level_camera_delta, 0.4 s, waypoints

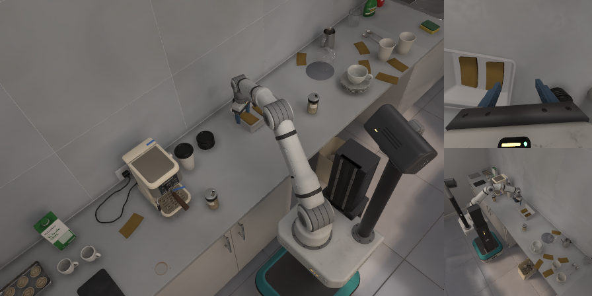R -41 1392 1236, 0 100 0, -57 0 -82, 74. Base. Camera 1534, -8 80 60, 99 11 0

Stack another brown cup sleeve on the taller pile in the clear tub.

R454474393499468500536 B500500500
